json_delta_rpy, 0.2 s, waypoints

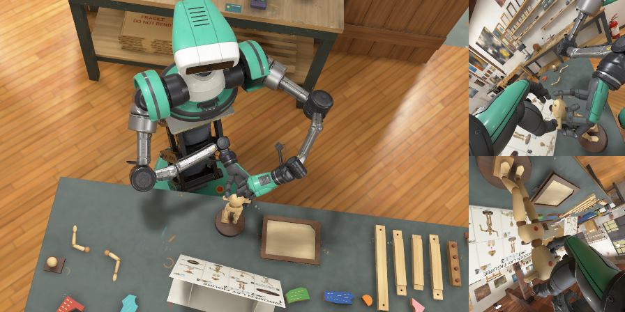R 445 -30 1156, 87 -48 15, 47 68 -57, 81, tips 15 -1 124, 24 95 126, 7 95 126, -10 40 66, -21 39 59. L 449 2 1223, -3 -26 -97, 12 96 -26, 44, tips 15 -17 124, 24 -76 125, 6 -77 126, -10 -41 66, -22 -39 60. Base. Camera 980 -490 2926, -36 27 -90, 41 91 11

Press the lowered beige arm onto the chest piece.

{"right": {"position": {"x": -18.4, "y": 9.7, "z": -3.9}, "rotation": {"roll": 0.2, "pitch": 0.2, "yaw": 0.0}, "grip": 0.78, "thumb": {"thumb_x": 0.5, "thumb_y": 5.0, "thumb_z": 0.5}, "index": {"index_x": 0.0, "index_y": -2.5, "index_z": 0.0}, "middle": {"middle_x": 0.0, "middle_y": -2.5, "middle_z": 0.0}, "ring": {"ring_x": 0.0, "ring_y": 0.0, "ring_z": 0.2}, "little": {"little_x": -0.1, "little_y": 0.6, "little_z": 0.1}}, "left": {"position": {"x": 0.2, "y": 0.0, "z": 0.7}, "thumb": {"thumb_x": 0.1, "thumb_y": -0.1, "thumb_z": 0.0}, "index": {"index_x": 0.0, "index_y": 0.1, "index_z": 0.0}, "ring": {"ring_x": 0.0, "ring_y": 0.0, "ring_z": -0.8}, "little": {"little_x": 0.8, "little_y": 0.2, "little_z": -0.4}}, "base": {"forward": 0.0, "left": -0.1, "turn_left": 0.0}}
